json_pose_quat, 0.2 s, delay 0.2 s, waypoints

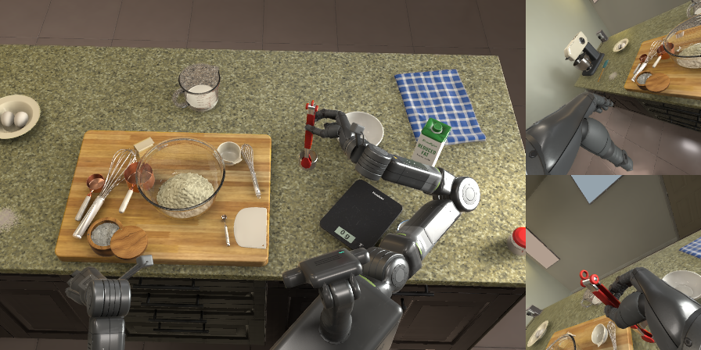R 411 -397 1226, 87 36 -33, 38 -93 0, 12, tips 15 33 123, 24 59 125, 7 60 123, -10 43 56, -22 42 51. L 440 291 1222, 0 0 -100, -100 0 0, 96, tips 15 12 123, 21 -106 124, 4 -106 125, -13 -107 122, -28 -104 102. Camera -144 414 2430, 37 -41 -83, -74 -67 0
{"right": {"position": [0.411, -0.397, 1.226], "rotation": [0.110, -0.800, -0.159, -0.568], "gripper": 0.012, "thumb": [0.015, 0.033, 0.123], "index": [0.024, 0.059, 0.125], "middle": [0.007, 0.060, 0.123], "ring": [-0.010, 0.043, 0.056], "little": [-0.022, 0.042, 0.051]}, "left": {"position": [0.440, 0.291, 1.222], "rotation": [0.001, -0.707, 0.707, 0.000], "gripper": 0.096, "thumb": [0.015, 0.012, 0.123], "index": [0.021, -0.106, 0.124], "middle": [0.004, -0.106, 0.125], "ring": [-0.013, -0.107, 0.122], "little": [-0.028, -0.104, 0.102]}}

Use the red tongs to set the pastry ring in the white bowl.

{"right": {"position": [0.406, -0.474, 1.226], "rotation": [0.019, -0.815, -0.027, -0.578], "gripper": 0.000, "thumb": [0.019, 0.055, 0.115], "index": [0.021, 0.048, 0.120], "middle": [0.006, 0.053, 0.120], "little": [-0.021, 0.042, 0.051]}}
